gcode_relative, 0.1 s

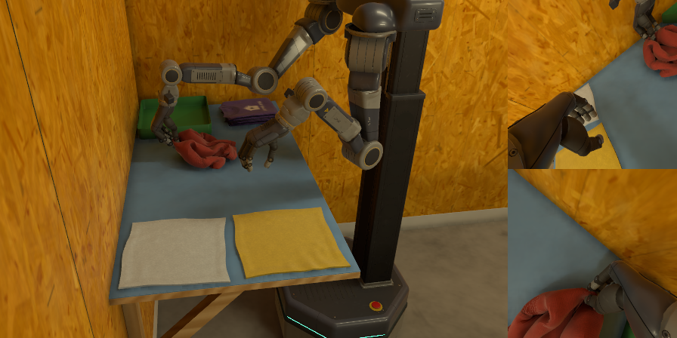R 609 -59 864, -45 0 -89, 89 1 -45, 0, tips 15 39 125, 22 51 126, 5 50 126, -13 47 122, -28 49 109. L 378 260 944, 9 0 -100, -100 0 -9, 35, tips 15 -22 124, 21 -72 126, 4 -72 126, -13 -72 121, -28 -74 109. Base. Camera 543 1350 1564, -12 -86 -50, -99 14 -1

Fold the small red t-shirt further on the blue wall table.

T1 G91 G1 X2.6 Y0.0 Z-7.4 A0.2 B0.4 C0.0 S0.0
T2 G91 G1 X0.0 Y0.0 Z0.0 A0.0 B0.0 C0.0 S35.4
